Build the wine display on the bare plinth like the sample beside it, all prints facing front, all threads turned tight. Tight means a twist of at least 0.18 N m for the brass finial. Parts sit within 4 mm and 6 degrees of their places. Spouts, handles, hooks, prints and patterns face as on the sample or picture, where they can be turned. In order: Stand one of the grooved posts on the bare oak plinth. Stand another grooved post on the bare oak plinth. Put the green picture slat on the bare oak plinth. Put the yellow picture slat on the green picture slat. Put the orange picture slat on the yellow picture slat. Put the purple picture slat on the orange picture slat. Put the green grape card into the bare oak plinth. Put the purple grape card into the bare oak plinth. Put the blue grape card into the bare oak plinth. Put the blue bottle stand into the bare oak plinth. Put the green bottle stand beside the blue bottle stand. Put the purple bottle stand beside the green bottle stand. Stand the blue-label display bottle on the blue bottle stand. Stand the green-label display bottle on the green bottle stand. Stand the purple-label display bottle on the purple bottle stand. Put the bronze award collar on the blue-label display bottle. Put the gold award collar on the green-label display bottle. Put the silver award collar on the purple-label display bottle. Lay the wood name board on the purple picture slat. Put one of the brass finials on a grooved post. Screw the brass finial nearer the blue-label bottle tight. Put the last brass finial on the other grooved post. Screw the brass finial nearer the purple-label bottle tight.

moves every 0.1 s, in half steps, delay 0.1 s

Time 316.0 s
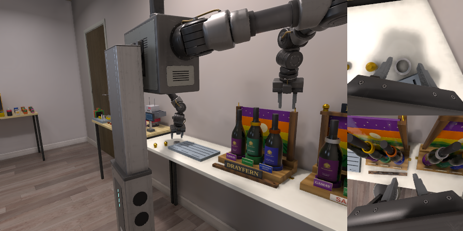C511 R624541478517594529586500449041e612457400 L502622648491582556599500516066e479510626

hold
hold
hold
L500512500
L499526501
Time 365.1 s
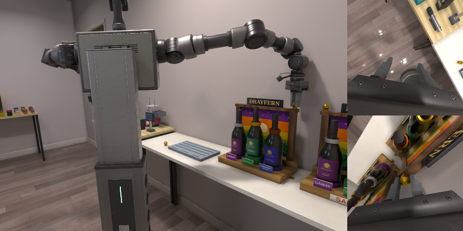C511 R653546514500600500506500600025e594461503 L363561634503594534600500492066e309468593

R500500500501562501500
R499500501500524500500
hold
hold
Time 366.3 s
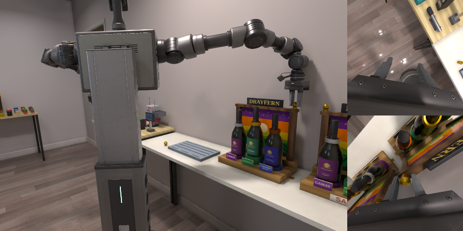C511 R653546515500600500448500585033e594456504 L363561634502594534600500492066e309468593

R499500499500396500500
R499500501501396499500
R500498500501394499500
R500498500500394500500
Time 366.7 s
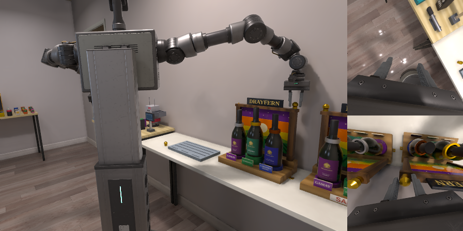C511 R653546515500600500407500536033e593450506 L363561634503594534600500492066e309468593

R500500500500396500500
R500500500501396499500
R500500500501394499500
R499498499500394500500
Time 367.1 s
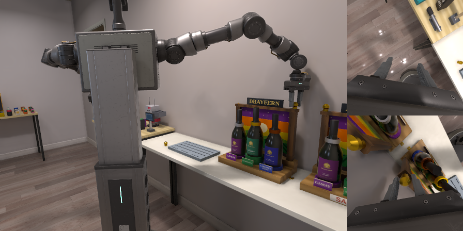C511 R653546515500600500408500461033e593446509 L363561634502594534600500492066e309468593

R499498499500396500500
R500498500501404499500
R500500500501438499500
hold
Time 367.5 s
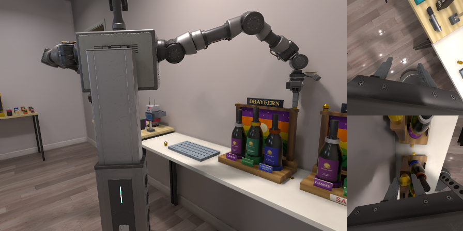C511 R653546514500600500455500411033e592443512 L363561634503594534600500492066e309468593

hold
hold
R500500500500514500492
R500500500500532500500
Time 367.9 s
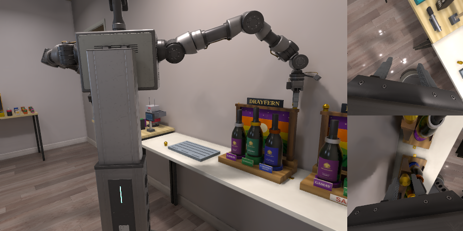C511 R653546514500600501458501409033e592444512 L363561634503594534600500492066e309468593

R500500500500562500500
R500500500500588500492
R500500500500602500500
R500500500499604501500
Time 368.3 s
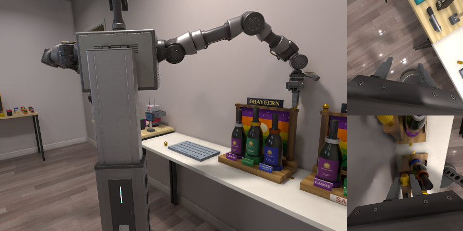C511 R653546514500600500420500440026e592446509 L363561634503594534600500492066e309468593

R500500500499604501500
R500500500500606500500
R500500500500606500500
R500500500501604501500
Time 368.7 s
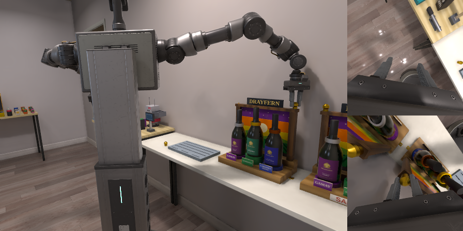C511 R653546514500600500402500521025e593450506 L363561634503594534600500492066e309468593

R500500500501604501500
R499500501500606500500
R499500501500606500500
R500502500501604501500
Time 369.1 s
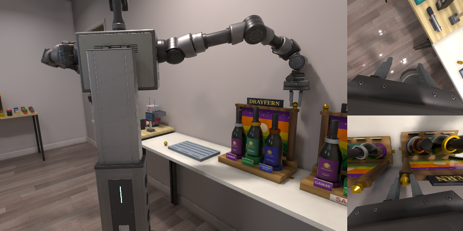C511 R653546515500600500436500576025e594455504 L363561634503594534600500492066e309468593

R500502500501604501500
R500502500501606501500
R500502500500606500500
R500502500500598500500
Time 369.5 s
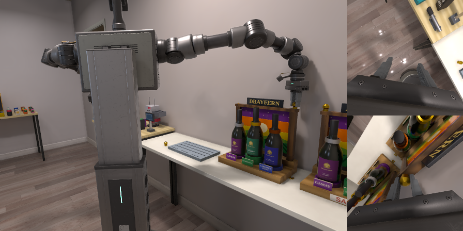C511 R653546514500600500506500600025e594460503 L363561634503594534600500492066e309468593

R500502500500562500500
R500502500500524500500
hold
hold
